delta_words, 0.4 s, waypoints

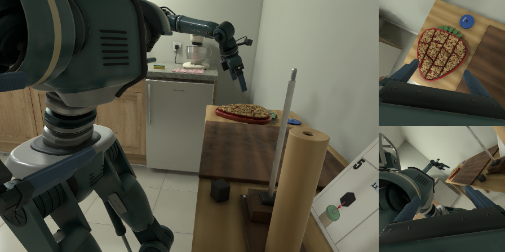R -153 93 257, 43 0 90, 72 60 -34, 110. L 207 159 982, 41 88 25, 16 20 -97, 110. Base. Camera 314, 2 34 94, 100 -5 0

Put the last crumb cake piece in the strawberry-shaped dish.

done
